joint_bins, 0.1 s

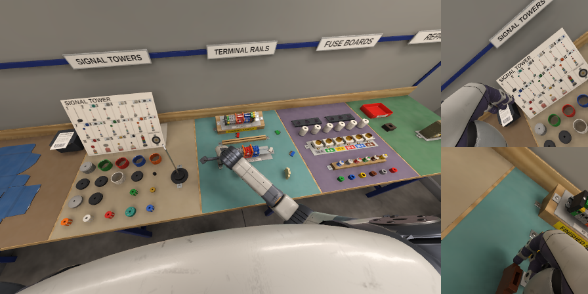R joints 12 12 -37 101 -3 -71 40, 507 -61 32, 0 7 -100, 100 2 0, 39, tips 15 10 125, 15 84 126, 7 43 74, -10 40 66, -22 39 60. L joints -44 83 90 108 92 -99 12, 378 506 522, 0 0 -100, -100 0 0, 96, tips 15 12 123, 21 -106 124, 4 -106 125, -13 -107 122, -28 -104 102. Torso joints 822. Base. Head -9 54. Camera 122 -11 703, 58 -9 -81, -15 -99 0

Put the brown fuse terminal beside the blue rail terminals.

128 128 128 128 128 128 128 101 128 128 128 128 126 128 128 128 128 128 128 128 128 128 128 128 128 128 128 128 128 128 255 128 128 128 128 128 128 128 128 128 128 128 128 128 128 128 128 128 128 128 128 128
